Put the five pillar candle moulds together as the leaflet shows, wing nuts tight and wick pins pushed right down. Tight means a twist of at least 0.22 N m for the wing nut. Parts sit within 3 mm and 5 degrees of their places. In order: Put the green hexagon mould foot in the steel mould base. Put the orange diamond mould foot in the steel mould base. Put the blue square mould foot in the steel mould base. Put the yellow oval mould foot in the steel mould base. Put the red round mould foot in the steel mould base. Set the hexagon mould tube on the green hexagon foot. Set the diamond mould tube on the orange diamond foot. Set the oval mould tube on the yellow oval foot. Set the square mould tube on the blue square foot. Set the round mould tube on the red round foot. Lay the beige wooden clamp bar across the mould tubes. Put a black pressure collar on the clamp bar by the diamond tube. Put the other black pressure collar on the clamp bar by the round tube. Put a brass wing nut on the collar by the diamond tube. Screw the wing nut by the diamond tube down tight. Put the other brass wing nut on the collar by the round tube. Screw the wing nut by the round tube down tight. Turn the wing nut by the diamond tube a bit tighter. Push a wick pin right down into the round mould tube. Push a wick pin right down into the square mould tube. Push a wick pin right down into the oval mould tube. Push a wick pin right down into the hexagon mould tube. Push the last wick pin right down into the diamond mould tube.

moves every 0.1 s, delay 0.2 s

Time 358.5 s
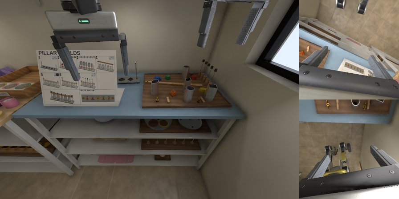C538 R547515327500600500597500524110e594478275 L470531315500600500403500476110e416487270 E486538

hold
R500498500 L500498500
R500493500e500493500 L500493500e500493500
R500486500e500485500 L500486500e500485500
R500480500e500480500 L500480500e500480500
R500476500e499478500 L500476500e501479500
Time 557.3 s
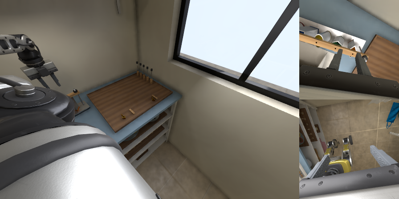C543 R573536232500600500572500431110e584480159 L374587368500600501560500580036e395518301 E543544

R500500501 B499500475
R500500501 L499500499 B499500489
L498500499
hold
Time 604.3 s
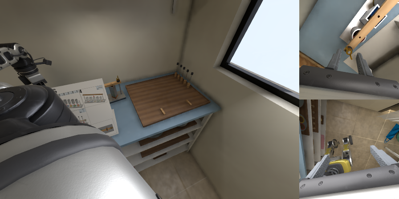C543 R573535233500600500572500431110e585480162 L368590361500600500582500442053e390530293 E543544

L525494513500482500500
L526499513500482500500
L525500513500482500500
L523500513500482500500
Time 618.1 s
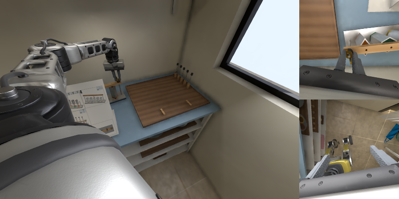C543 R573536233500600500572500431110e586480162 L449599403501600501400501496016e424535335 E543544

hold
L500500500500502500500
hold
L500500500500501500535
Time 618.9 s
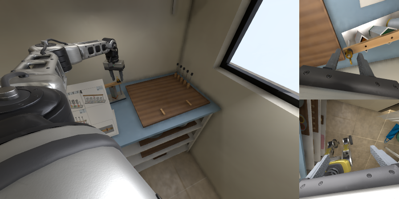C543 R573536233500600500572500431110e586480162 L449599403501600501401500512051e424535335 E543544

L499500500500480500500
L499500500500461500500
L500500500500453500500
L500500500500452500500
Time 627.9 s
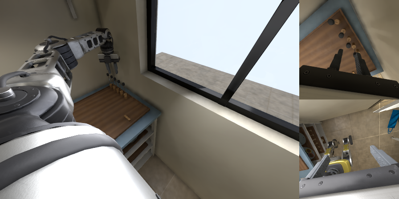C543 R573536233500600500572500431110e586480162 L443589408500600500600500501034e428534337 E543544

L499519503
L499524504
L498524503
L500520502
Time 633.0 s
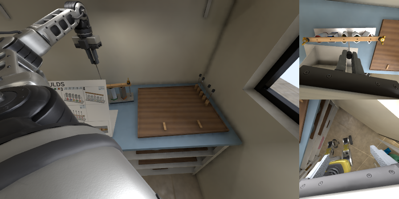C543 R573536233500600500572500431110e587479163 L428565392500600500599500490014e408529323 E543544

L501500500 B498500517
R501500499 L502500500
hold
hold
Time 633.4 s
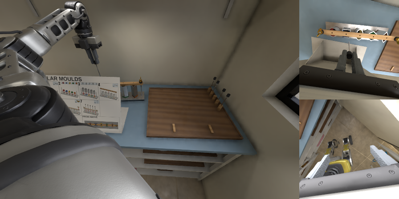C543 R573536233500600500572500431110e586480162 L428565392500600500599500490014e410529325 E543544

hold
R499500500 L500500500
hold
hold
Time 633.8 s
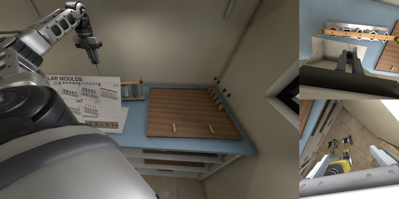C543 R573536233500600500572500431110e586480162 L429565392500600500599500490014e410529325 E543544

hold
L489500503500501500500
L476499507500503500500
L464499510501505500500
L459500512502508500500
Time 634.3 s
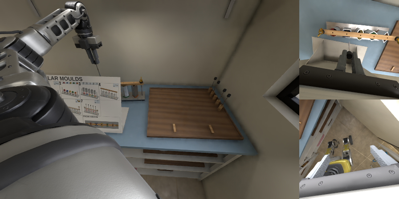C543 R573536233500600500572500431110e585480162 L425565393500600500599500489014e410529325 E543544

L464503511501508500500
L474507508501505501500
L486511505501503501500
L494513502
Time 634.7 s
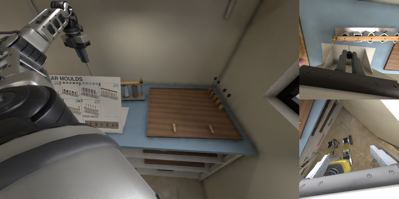C543 R573536233500600500572500431110e586480162 L410565397501600501598499479014e413529327 E543544

L499509500
hold
hold
L500500500
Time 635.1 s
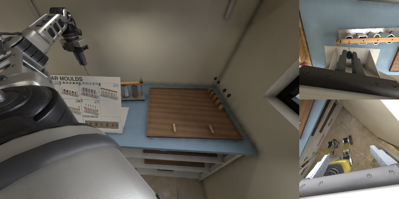C543 R573536233500600500572500431110e586480162 L408570398500600502597500477014e412529327 E543544

hold
L500504499
L501507499
L501507499
L500506500
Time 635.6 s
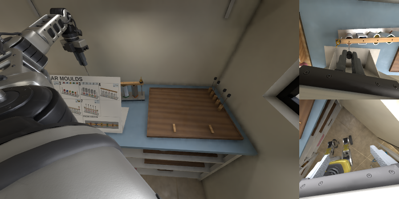C543 R573536233500600500572500431110e586480162 L408571398500600502597500477014e412530326 E543544

L500506500
L500506500
hold
hold
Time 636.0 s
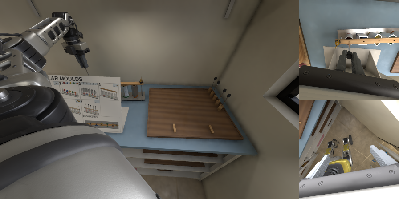C543 R573536233500600500572500431110e586480162 L408574398500600502597500477014e411530326 E543544

hold
L500511500
L500523500
L500531500
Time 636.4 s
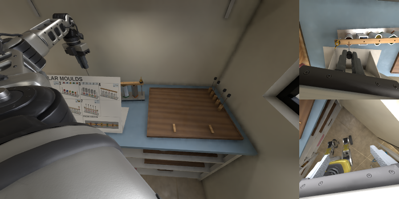C543 R573536233500600500572500431110e586480162 L408575398501600502597500477014e411530325 E543544

L500535500
L500535500
L500533500
L500526500
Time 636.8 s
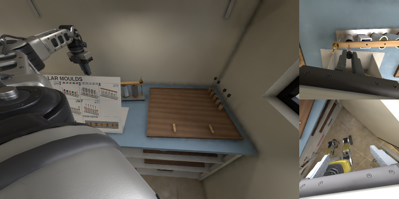C543 R573536233500600500572500431110e586480162 L408589398500600502597500477014e410531325 E543544

L500520500
L500515500
L500513500
L500507500
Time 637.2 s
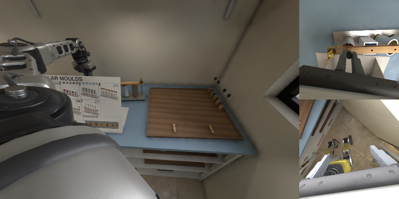C543 R573536233500600500572500431110e586480162 L408600398500600502597500477014e412532326 E543544

hold
hold
L500500500
hold
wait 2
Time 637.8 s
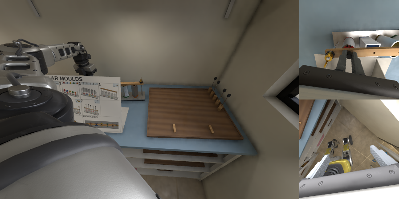C543 R573536233500600500572500431110e586480162 L408602398500600502597500477014e412533326 E543544

L500500500500500500510
hold
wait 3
L500492500
L501482499500499500510
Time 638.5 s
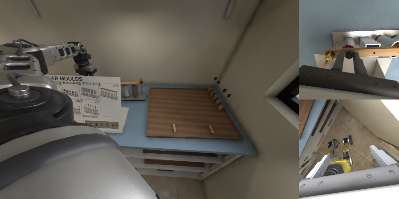C543 R573536233500600500572500431110e586480162 L408602398501600502597500477024e412533326 E543544

L510480495500497500500
L521483490500494500500
L530486486500491500500
L534487484500489500500
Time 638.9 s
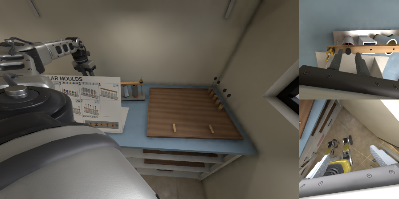C543 R573536233500600500572500431110e586480162 L411595396500600502598500480034e408530323 E543544

L530490486500491500500
L521494490499495500500
L511498495
hold
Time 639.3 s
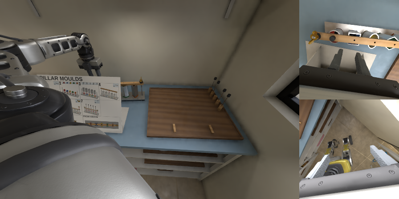C543 R573536233500600500572500431110e586480162 L424590390500600503600501493034e405528319 E543544

hold
hold
B500500499
B500500493
B501500483
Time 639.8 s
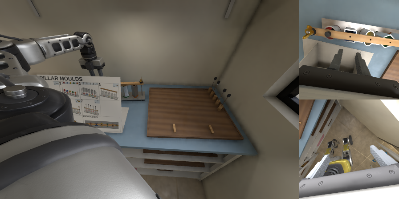C543 R573536233500600500572500431110e586480162 L425590389500600502600500494034e405528320 E543544

B501500473
L501499500 B501500464
R500500499 L501499500 B501500455
R500500499 L501500500 B502500447
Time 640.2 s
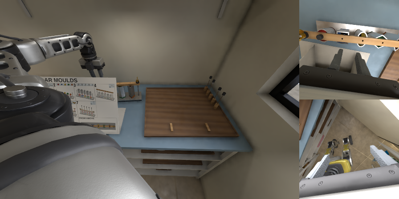C543 R573536233500600500572500431110e585480160 L425590389500600502600500494034e407528321 E543544

B502500440
L501500501 B503500434
B503500429
B503500425
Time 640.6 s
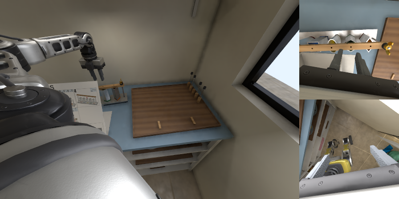C543 R573536233500600500572500431110e584480159 L426590389500600501600500494034e408529322 E543544

B502499422
R500500499 B502499421
B503500420
B503500421
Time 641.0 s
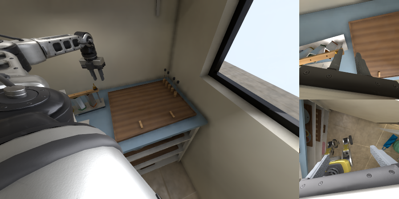C543 R573536233500600500572500431110e584480159 L426590390500600501600500494034e409529322 E543544

B503500423
B502500427
B502500431
B502500436
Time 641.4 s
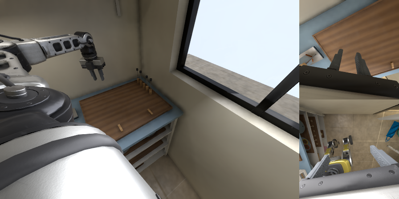C543 R573536232500600500572500431110e584480159 L426590390500600501600500494034e408529322 E543544

B502500443
B502500451
B502500459
R500500501 L499500499 B501500468
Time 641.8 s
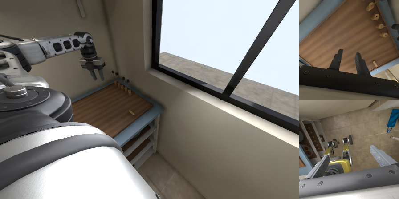C543 R573536232500600500572500431110e585480160 L426590390500600501600500494034e407529321 E543544

B501500477
B501500487
L499500500
hold
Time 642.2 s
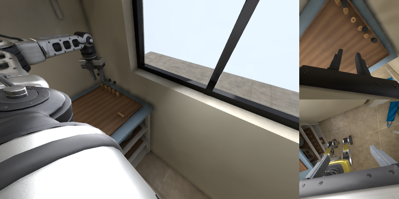C543 R573536233500600500572500431110e586480162 L426590389500600502600500494034e406529320 E543544

hold
hold
L500500500
hold
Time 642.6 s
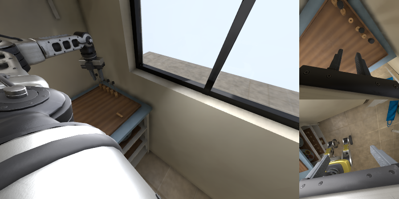C543 R573536233500600500572500431110e586480162 L425590389500600502600500494034e405528320 E543544

hold
L504497508500499500500
L508495517500497500500
L512492524499492500500
L514491528499488500500
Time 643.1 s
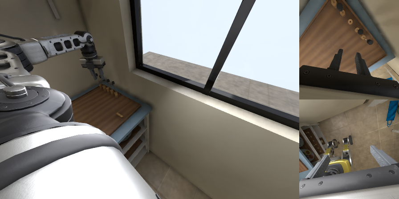C543 R573536233500600500572500431110e586480162 L427588393500600502600500496034e408530323 E543544

L513495524499489500500
L510501517499493500500
L505507509500496500500
L501510504
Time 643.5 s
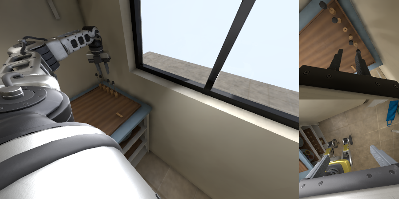C543 R573536233500600500572500431110e586480162 L432586403500600499599500511034e419533332 E543544

L499507501
hold
hold
L500509501
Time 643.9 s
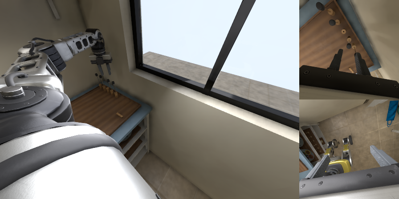C543 R573536233500600500572500431110e586480162 L433589404500600500599500512034e420534333 E543544

L500519502
L500525503
L499525502501500501500
L500520501
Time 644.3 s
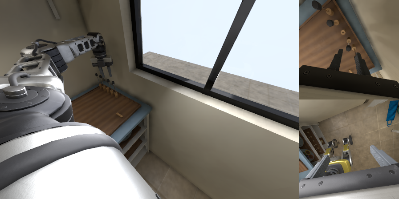C543 R573536233500600500572500431110e586480162 L433596405500600500599500512034e422536333 E543544

L500513500
L500506500
hold
hold
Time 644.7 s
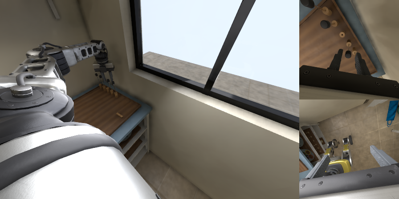C543 R573536233500600500572500431110e586480162 L433602405499600501599501512034e422537334 E543544

L500500500500500500472
hold
hold
hold
hold
